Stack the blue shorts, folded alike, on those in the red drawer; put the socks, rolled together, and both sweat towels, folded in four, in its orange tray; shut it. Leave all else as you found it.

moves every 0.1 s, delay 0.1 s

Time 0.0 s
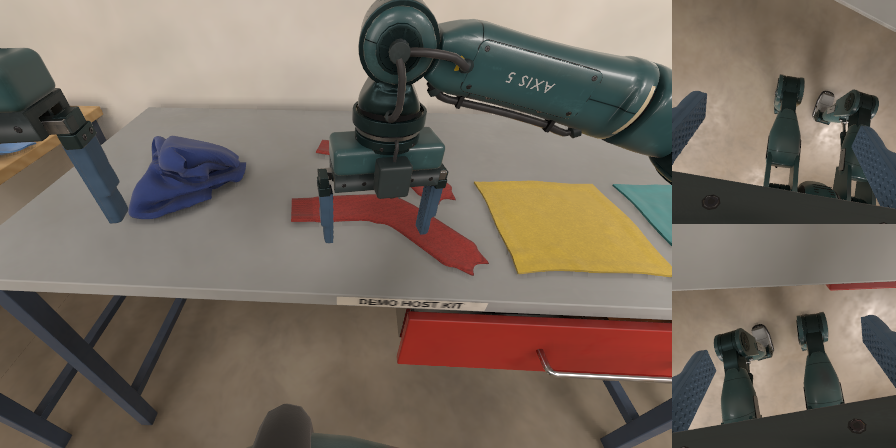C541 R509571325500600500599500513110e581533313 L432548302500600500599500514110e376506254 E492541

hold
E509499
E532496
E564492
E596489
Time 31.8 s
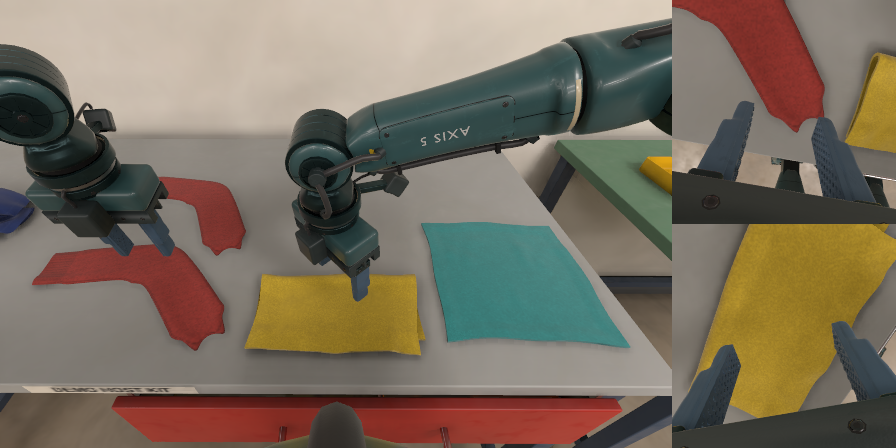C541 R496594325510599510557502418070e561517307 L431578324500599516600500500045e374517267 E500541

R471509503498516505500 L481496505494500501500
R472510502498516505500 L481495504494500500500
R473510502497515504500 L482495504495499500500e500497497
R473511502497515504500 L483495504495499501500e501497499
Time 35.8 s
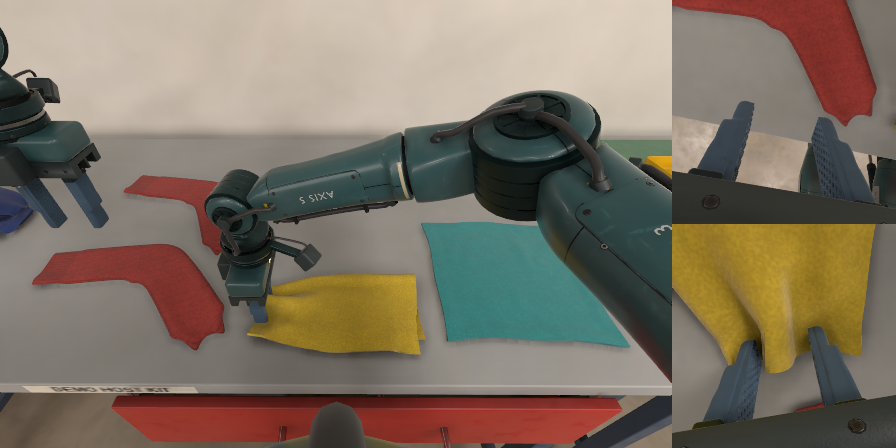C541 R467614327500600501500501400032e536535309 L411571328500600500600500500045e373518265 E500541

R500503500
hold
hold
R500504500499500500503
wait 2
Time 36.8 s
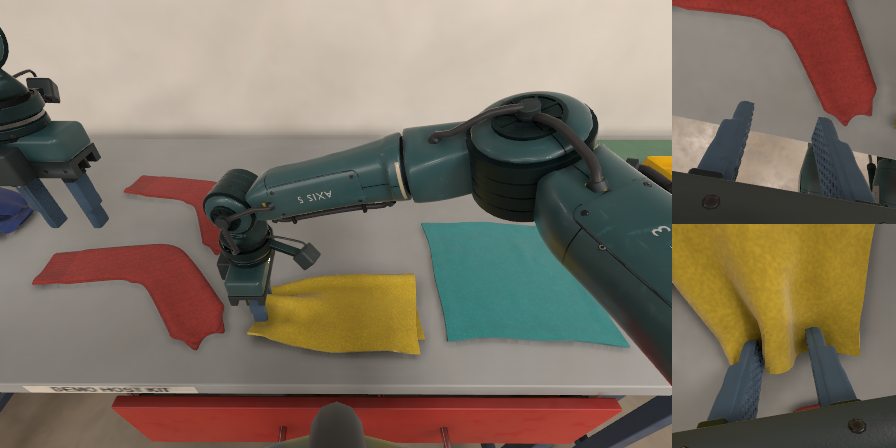C541 R467614327500600500500500400033e536535309 L411571328500600500600500500045e373518265 E500541

hold
R500503500500500500490
R500503500500500500490
R501504500500500500490
R501504500500500500490
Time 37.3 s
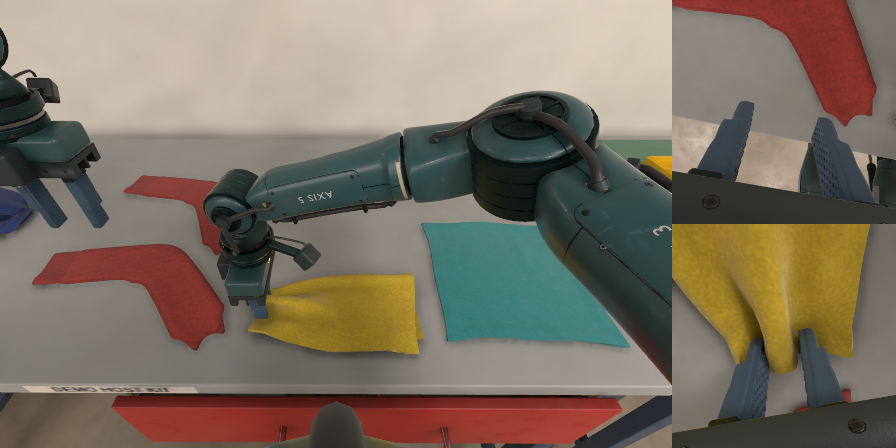C541 R467614327500600501500501400022e536535309 L411571328500600500600500500045e373518265 E500541

R501503500500500500491
R500504500499500500492
R500504499499500500494
R500504499500500500494
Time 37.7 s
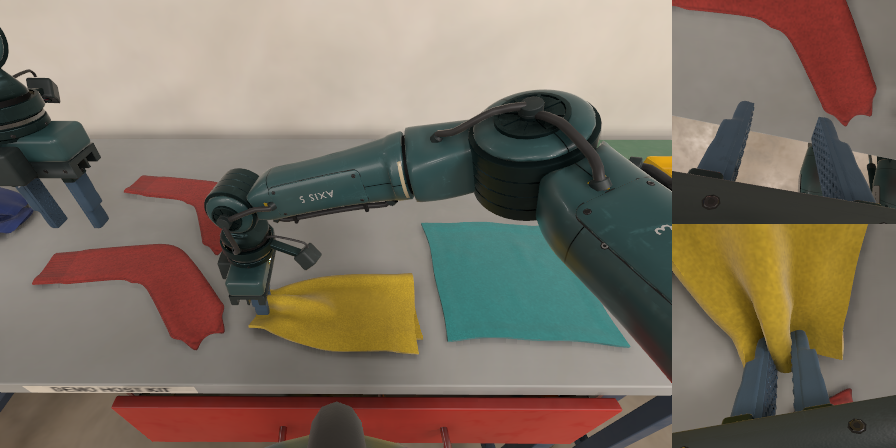C541 R467614327500600501500501400011e536535309 L411571328500600500600500500045e373518265 E500541

R500504499500500500494
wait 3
R500503498
hold
R500504499
hold
hold
R504493498499500505500
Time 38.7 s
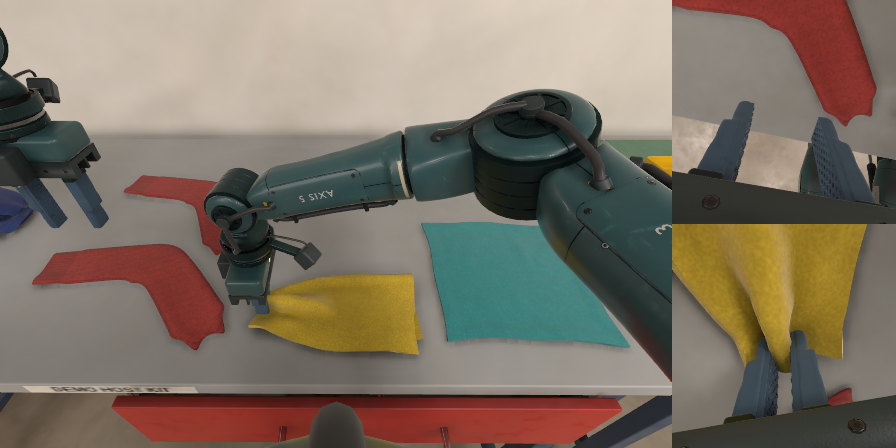C541 R467614327500600501500501400010e536534309 L411571328500600500600500500045e373518265 E500541

R509481498498500510500
R512476499498500513500
R513476499499499514500
R515477500500500514500
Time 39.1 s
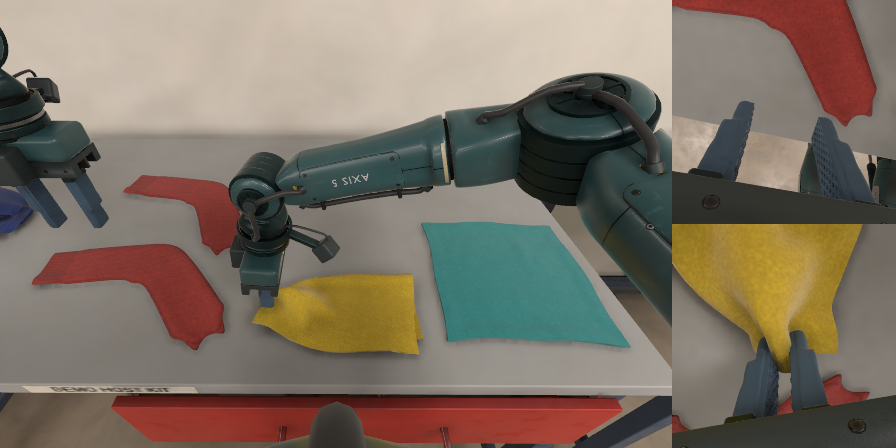C541 R471606326484599499500499400010e552530311 L411571328500600500600500500045e373518265 E500541

R517478500500500514500
R518481500500500514500
R519484500500500515500
R521487500499500515500
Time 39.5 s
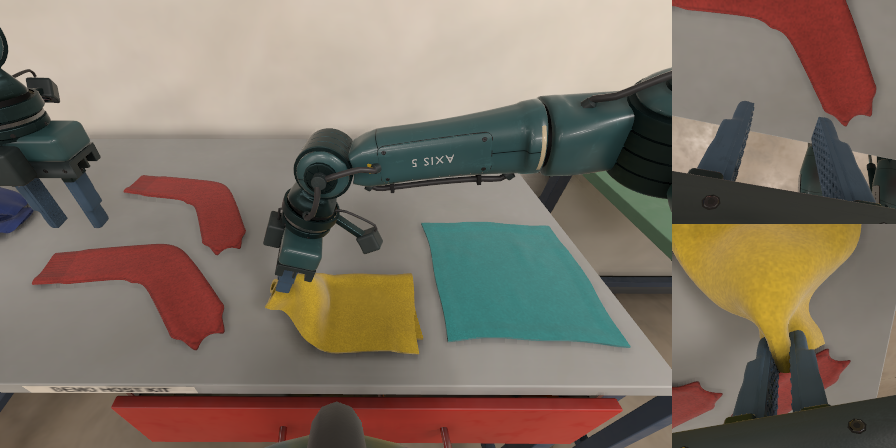C541 R479597326463593500500500400010e573531308 L411571328500600500600500500045e373518265 E500541

R523489500499500515500
R523491500500500515500
R523494500500500515500
R524498500500500515500
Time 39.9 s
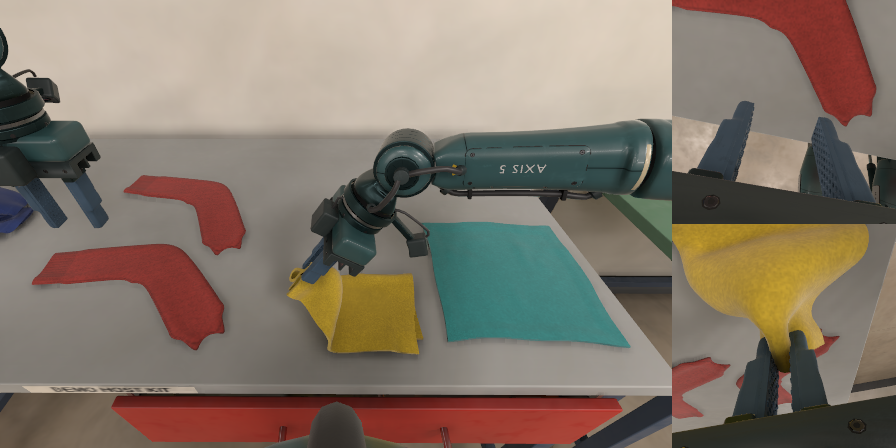C541 R489592326442582500501500400010e593538301 L411571328500600500600500500045e373518265 E500541

R525500500500500515500
R525503500500500515500
R525506500500500514500
R524509501500500513500
